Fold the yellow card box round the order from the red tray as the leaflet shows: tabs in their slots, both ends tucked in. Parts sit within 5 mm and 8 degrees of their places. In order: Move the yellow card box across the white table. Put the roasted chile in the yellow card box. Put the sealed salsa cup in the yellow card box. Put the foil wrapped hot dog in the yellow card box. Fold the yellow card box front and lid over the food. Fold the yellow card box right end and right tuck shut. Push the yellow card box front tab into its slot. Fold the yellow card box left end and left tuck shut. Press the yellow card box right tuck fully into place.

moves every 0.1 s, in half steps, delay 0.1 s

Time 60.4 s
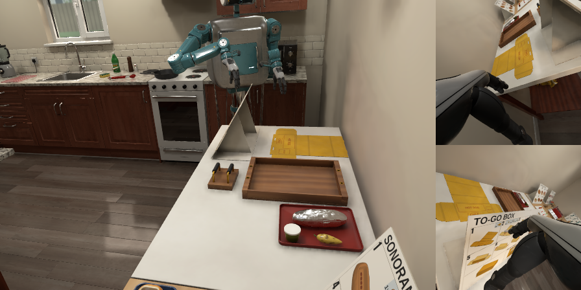C525 R518602668500600500527500404096t515488623i521606624m504606625e440573694 L588626713500600500473500596096t515512623i521394624m504394625e592615798

hold
B501502496
B502506486
B504513472
B507519458
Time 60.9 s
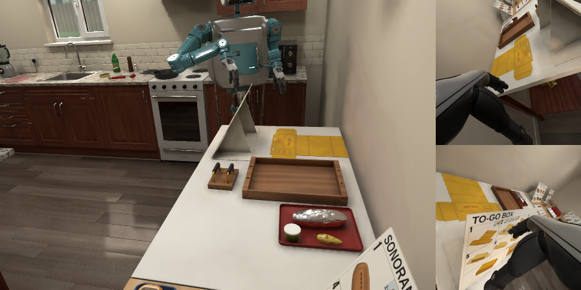C525 R516602668500600500524500403096t515488623i521606624m504606625e440573695 L587626711500600500476500597096t515512623i521394624m504394625e593615796

B509524447
B511527438
B512530431
B513532428
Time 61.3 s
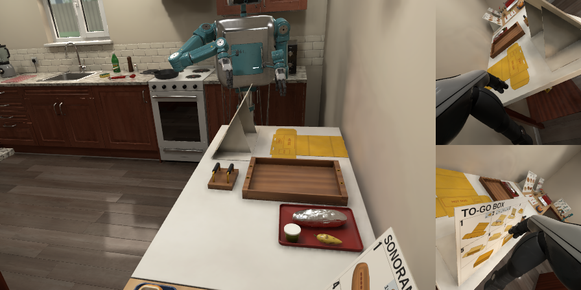C525 R510602670500600500507500400096t515488623i521606624m504606625e439573709 L587626701500600500493500600096t515512623i521394624m504394625e606615785

B513532428
B512530430
B511528435
B510525443
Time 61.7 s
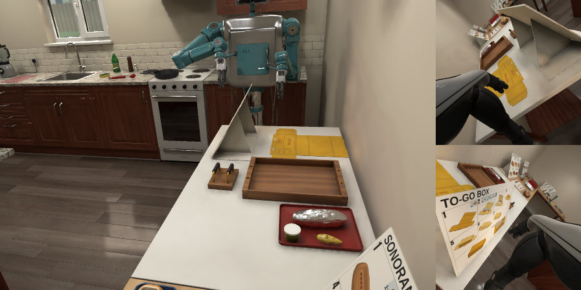C525 R501602675500600500483500402096t515488623i521606624m504606625e442573732 L583626686500600500517500598096t515512623i521394624m504394625e623615761

B508521453
B506515465
B503509478
hold
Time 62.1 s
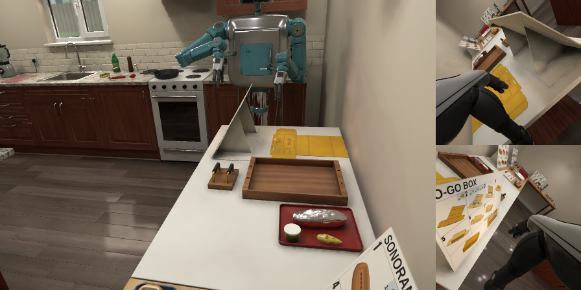C525 R498602678500600500472500404096t515488623i521606624m504606625e445573740 L581627680500600500528500596096t515512623i521394624m504394625e628615751

hold
hold
hold
R502502500500498500500 L501502496m500501500
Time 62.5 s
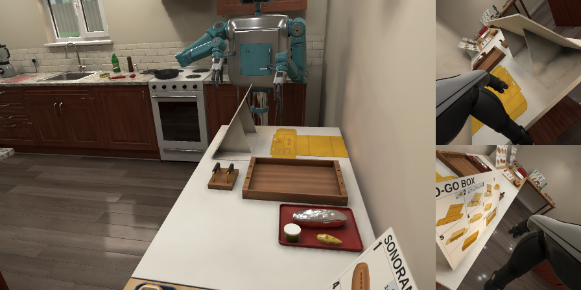C525 R497602678500600500471500404096t515488623i521606624m504606625e445573742 L580626680500600500529500596096t515512623i521394624m504394625e628615749

R502508501499492504500t500506501i500494501m500494500 L503510472500494500500t500494501i500506501m500506500e513502470
R503518505500482510500t500511501i500489501m500488500 L505518445500486500500t500489501i500511501m500512500e524502438
R506526507499474515500t500511501i500488501m500488500 L509528420500478500500t500488501i500512501m500512500e530498414
R506532509500468516500t500512500i500489500m500488500 L511534403500474500500t500488500i500512500m500512500e516494414
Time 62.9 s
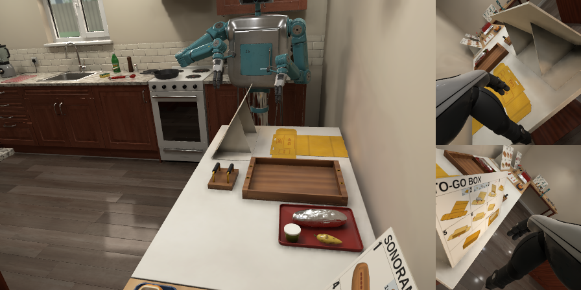C525 R498605679494600500483499402082t515498624i521595626m504596625e445573743 L581630669500600500520500598082t515502624i521405626m504405625e632615738

R507534511500466516500t500512500i500489500m500488500 L511536394500472500500t500494500i500502500m500502500e493494423
R507534511498466519500t500512500i500490500m500488500 L511534394500472502500t500491500i500505500m500503500e486490427
R505534511498466519500t500512500i500489500m500488500 L511534394498472500500t500498500i500501500m500502500e484488428
R507532511498464519500t500501500i500498500m500497500 L512536392498472500500t500496500i500504500m500505500e477484432
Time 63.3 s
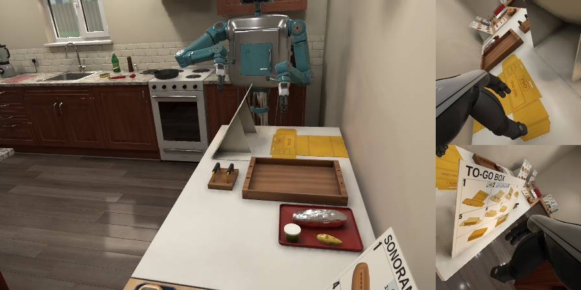C525 R498611681482598497505498400057t515511624i521583626m504582625e444574745 L582637650500600501502499600067t515493624i521411626m504410625e631614725

R507534511500464516500t500507499i500495499m500498499 L510536392498472500500i500504500m500505500e480478427
R507534511500466516500t500500499i500497500m500497500 L509536393498472500500t500491500i500505500m500503500e477472423
R505536511500466518500t500504500i500495500m500495500 L511536394498472500500t501479498i500512499m500506499e478466419
R507534511498466519500t500501500i500499500m500500501 L509538397498474500500t500498500i500501500m500501500e470460421
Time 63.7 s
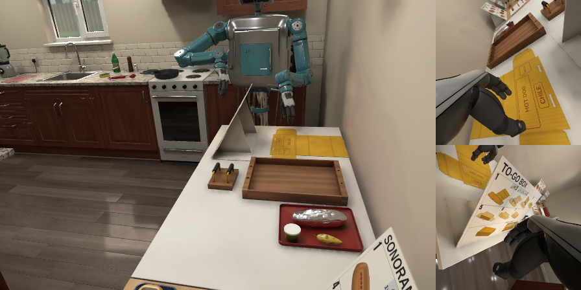C525 R499619683469595490534501406045t515516624i521576625m504576625e443574748 L584645624500600501478499598050t516483624i521419625m504416625e624607705

R507534513498466517500t501514498i500491498m500497499 L510546407498476500500t499508500i500497500e470456427
R510534514498466517500t500501500i500499500m500498500 L506554422498480500500i500494500e462458439
R514534515498466519500t500503500i500497500m500497499 L503554454498488500500
R518530514498468517500t499496501i500503501m500500501 L500548482
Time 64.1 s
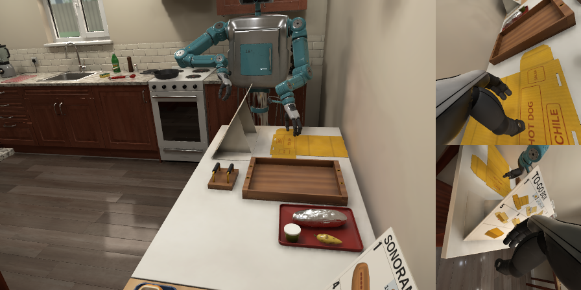C525 R501625685461590481553505415036t516522623i521572625m504574625e442575749 L586654608500600501465499594058t515489624i521416625m504416625e618600694

R515518511499480511500 L500532498
R507506504499492504500
hold
hold
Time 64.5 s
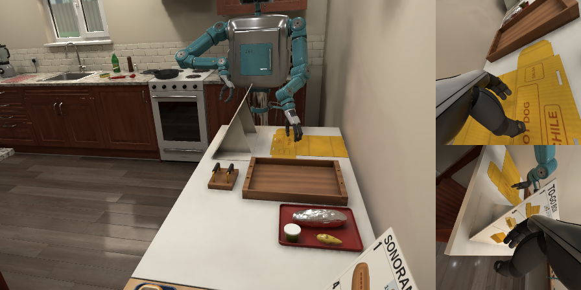C525 R503629687458587476563509423039t515520624i521574625m504575626e443576749 L586660607500600500464500593060t515490624i521416625m504416625e615599692

L498500500
hold
L498500500
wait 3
R512510514496486507500 L498514499
R522522530494472516500 L498528499
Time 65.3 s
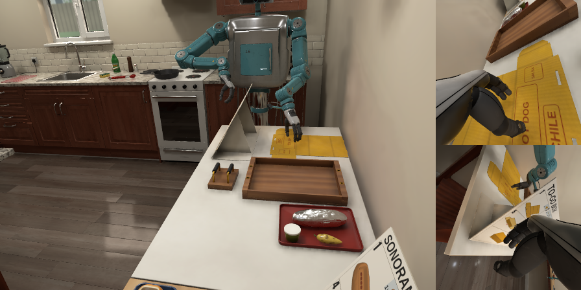C525 R503629687458587476563509423039t515520624i521574625m504575626e443576749 L586660608500600500465500593060t515490624i521416625m504416625e615599692

R530528538493466520500 L498530500500498500500
R532526537493466520500 L500524502
R534526537492468518500 L500518500
R533528535492468518500 L500514502
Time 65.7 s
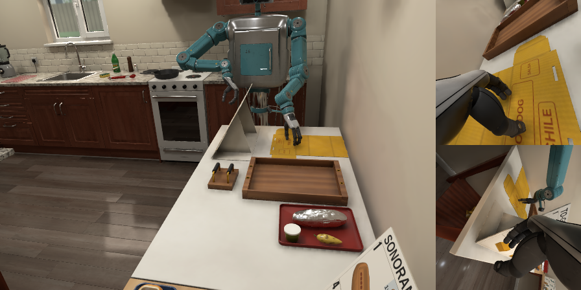C525 R509633693454580462577515438039t515520624i521574625m504575626e445579750 L585665608500600500464500593060t515490624i521416625m504416625e612598692

R532528529493466520500 L502512516
R533530525495466520500e516514488 L504512532
R534530522495468520500 L506512542t501502500
R534530520493468520500 L507512546t500503500
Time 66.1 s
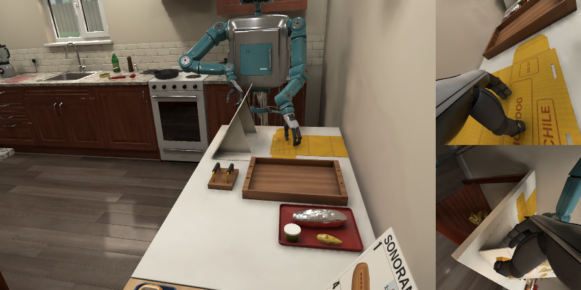C525 R517640699455570445588525459039t515520624i521574625m504575626e449584749 L585666611500600499464501593059t515489624i521416625m504414625e615601696

R535530518492466518500 L507512546
R534530512492466518500 L507512544t499504500m499502500
R531530509492468518500 L507512544
R530528505490468519500 L509512543
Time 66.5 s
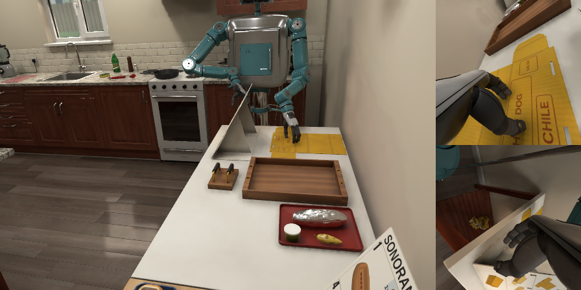C525 R523645701459561432591535477039t515520624i521574625m504575626e452587747 L586666618500600499464501593059t516489624i521416625m504414625e619605701

R527524502488468519500 L509512543t499504501m500502501
R525522500488468519500e519504477 L507512544
R524522498486468520500e519502477 L507512546t498504500
R523524494486468520500e519502479 L507512546t498504500
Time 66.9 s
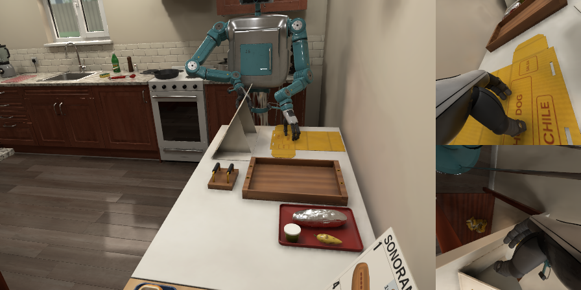C525 R530650701470548418587549497039t515520624i521574625m504575626e458590742 L588666626499600499464501593059t516490625i521416625m504416625e624609709

R522524497488468517500e518502481 L507512546t498504500
R522522497488468517500 L507512544t498503500
R520520499486470520500 L507512544e521508528
R521520501486470520500 L507512546
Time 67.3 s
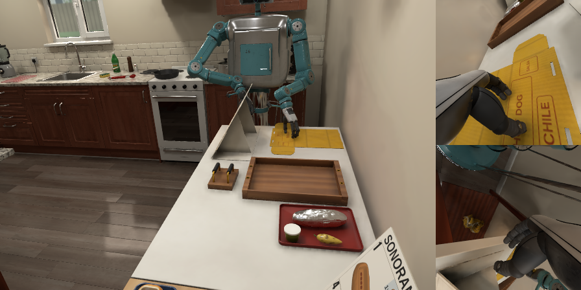C525 R536655700485537408578561511039t515520624i521574625m504575626e462590738 L589666634500600499464501593061t515491625i521416625m504416626e628611715

R521520503486468518500 L507512546t499503500i500501500m500501500
R519520503486468518500e511504495 L507512546t500497500i500503500m500502500
R519520503488468519500e509510502 L507512544t500492500i500506500m500503500
R519520503488468519500e506512509 L507512544t500491499
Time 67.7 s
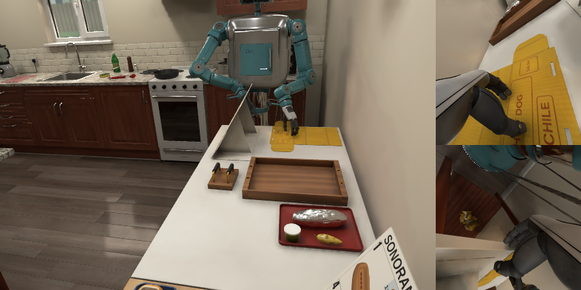C525 R541659700502526403565573521039t515520624i521574625m504575626e464592736 L590666642500600499464501593057t516489625i521418625m504416625e632612720

R519518502486470518500e506512509 L507512546t499496499i500502500
R518516498483470516500e511508501 L507512546t498502500i500499500m500501500
R520516497482470517500e509510504 L507512544t498504500i500497500m500501500
R519514495482470517500e509508504 L506512540t498505500
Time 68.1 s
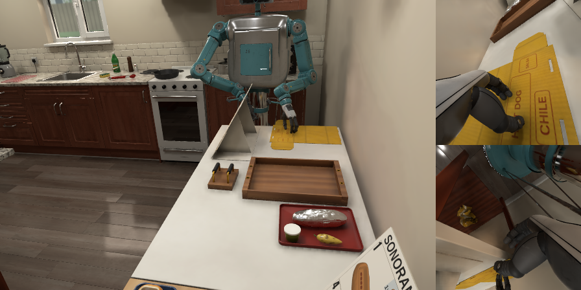C525 R545662700521517404549583525039t515520624i521574625m504575626e466594737 L591666650500600499464501593048t517482624i521420625m504416625e635613726

R517514496482470517500e509506502 L505512528t498506500i500498500
R517514494481470515500e505508505 Lt498506501i500498500m499500500
R517514496481470515500e508506500 Lt499505501
R517514494480470517500e511502493
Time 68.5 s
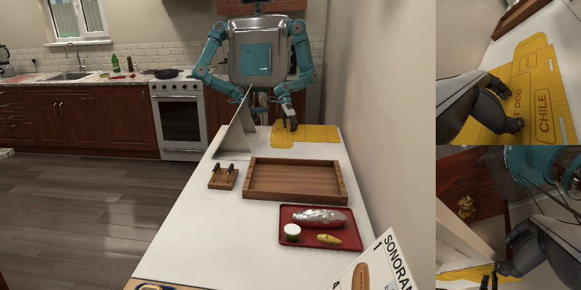C525 R550664700538509408534591523039t515520624i521574625m504575626e468595738 L592666654500600499464501593052t516484624i521418625m504416625e636613728

R519512493480470517500e510504498 Lt499506500
R519514493482470517500e508504498
R517512494481470515500 Li500499500
R517512492481470515500e512500491
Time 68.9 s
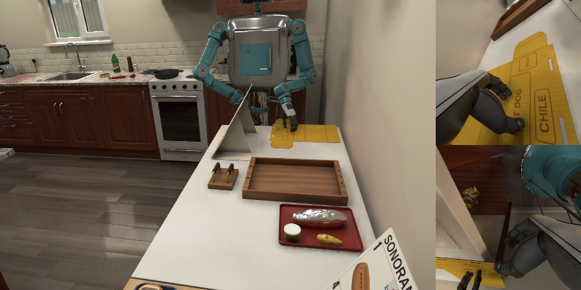C525 R555667699559502419516598514039t515520624i521574625m504575626e470596737 L592666654500600499464501593054t516485624i521417625m504417625e636613728

R519512493482470517500e511502495
R517512494483472516500
R513508495486478512500
R511506495490486509500
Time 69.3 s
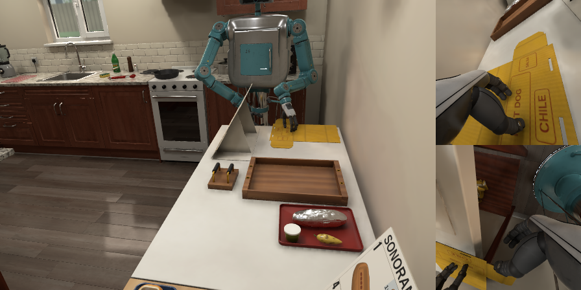C525 R559670698575500433503600503039t515520624i521574625m504575626e473596735 L592666654500600499464501593054t516486624i521417625m504416625e636613728

R505504497495492505500
hold
hold
R500500500
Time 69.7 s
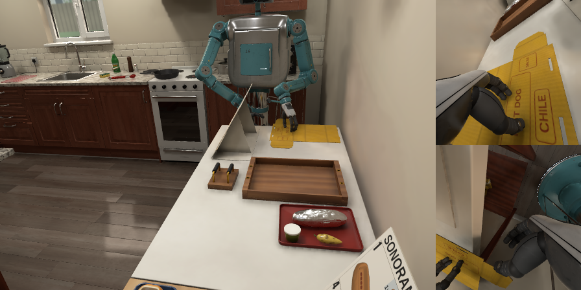C525 R560670697578500437500600500039t515520624i521574625m504575626e474596734 L592666654500600499464501593054t516486624i521417625m504416625e636613728

R500500500 L502510508
L504510516
L504510526
L506510532
L506510532
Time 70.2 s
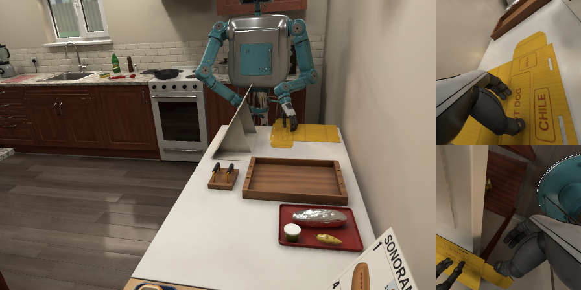C525 R560670697578500437500600500039t515520624i521574625m504575626e474596734 L592666656500600499464501593056t516487624i521416625m504416625e637613730

L505510530
L504506526
L505486519
L503460514
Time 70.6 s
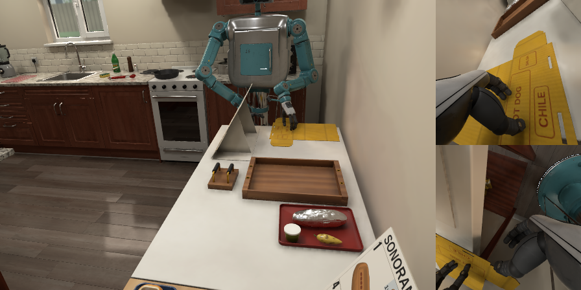C525 R560670697578500437500600500039t515520624i521574625m504575626e474596734 L593666662500600500464500593058t516488624i521416625m504416625e639613734

L509442518500496500500t499502500m501500500e514496505
L517444537500488498500
L529468567497480497500
L539492589497474497500
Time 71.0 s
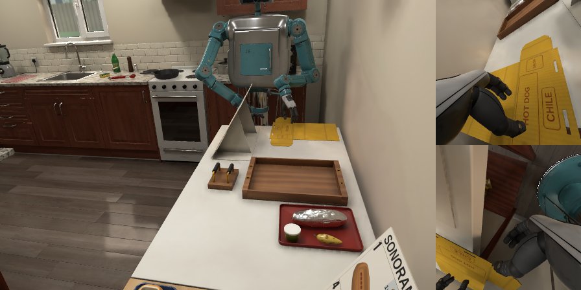C525 R560670697578500437500600500039t515520624i521574625m504575626e474596734 L596655667500600499459501591060t515491624i521416625m504416625e642613740

L545506600497470497500e523486585
L546506602495470497500e523480585
L544506602497470497500e521474585
L540506603500470498500e516470583
